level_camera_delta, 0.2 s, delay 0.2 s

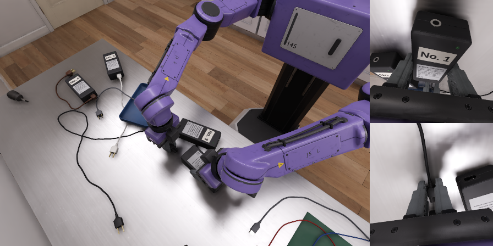R -86 580 293, 5 100 -4, 62 0 78, 17. L 20 564 213, -34 87 37, -73 0 -69, 60. Camera 594, -5 84 54, 100 6 0

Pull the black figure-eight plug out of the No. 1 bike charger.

R500500500500500500523 L500500500500500500530
